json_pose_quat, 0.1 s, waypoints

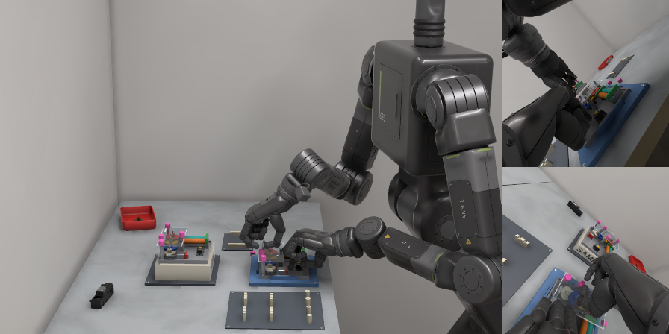R 332 -89 64, 2 -3 -100, 98 -17 2, 2, tips 18 35 106, 18 60 108, 6 43 74, -10 40 65, -21 39 59. L 265 -62 29, 51 -25 -82, -64 53 -56, 0, tips 21 -44 80, 18 -47 124, 6 -44 74, -10 -40 66, -22 -39 59. Base. Camera 614 1689 762, -14 -95 -27, -99 14 0
{"right": {"position": [0.332, -0.089, 0.064], "rotation": [0.019, 0.765, 0.643, -0.005], "gripper": 0.002, "thumb": [0.018, 0.035, 0.106], "index": [0.018, 0.060, 0.108], "middle": [0.006, 0.043, 0.074], "ring": [-0.010, 0.040, 0.065], "little": [-0.021, 0.039, 0.059]}, "left": {"position": [0.265, -0.062, 0.029], "rotation": [0.183, -0.425, 0.855, -0.235], "gripper": 0.000, "thumb": [0.021, -0.044, 0.080], "index": [0.018, -0.047, 0.124], "middle": [0.006, -0.044, 0.074], "ring": [-0.010, -0.040, 0.066], "little": [-0.022, -0.039, 0.059]}, "base": [0.000, 0.000, 0.000]}

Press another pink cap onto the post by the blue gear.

{"right": {"position": [0.328, -0.088, 0.062], "rotation": [0.003, 0.766, 0.643, 0.002], "gripper": 0.000, "thumb": [0.018, 0.036, 0.106], "index": [0.020, 0.052, 0.108], "middle": [0.006, 0.043, 0.075], "ring": [-0.010, 0.040, 0.066], "little": [-0.021, 0.039, 0.060]}, "left": {"position": [0.264, -0.062, 0.030], "rotation": [0.186, -0.426, 0.854, -0.236], "index": [0.018, -0.047, 0.125]}}
